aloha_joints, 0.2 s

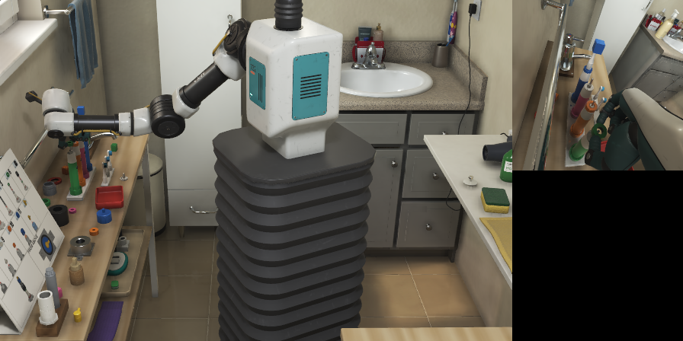R joints 31 29 61 -14 -106 124, 423 -593 178, 16 -20 -97, -77 -64 1, 9, tips 17 29 107, 18 63 108, 6 44 66, -10 42 59, -21 40 54. Torso joints 426. Base. Camera 745 1368 1040, -39 -81 -44, -90 44 0
[0.541, 0.512, 1.070, -0.248, -1.842, 2.168, 0.09, 0.017, 0.029, 0.107, 0.018, 0.063, 0.108, 0.006, 0.044, 0.066, -0.010, 0.042, 0.059, -0.021, 0.040, 0.054, 0.426, 0.000, 0.000, 0.000]

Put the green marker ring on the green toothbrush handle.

[0.531, 0.508, 1.058, -0.246, -1.818, 2.184, 0.06, 0.017, 0.031, 0.106, 0.019, 0.059, 0.106, 0.006, 0.044, 0.065, -0.010, 0.042, 0.059, -0.021, 0.040, 0.054, 0.426, 0.000, 0.000, 0.000]
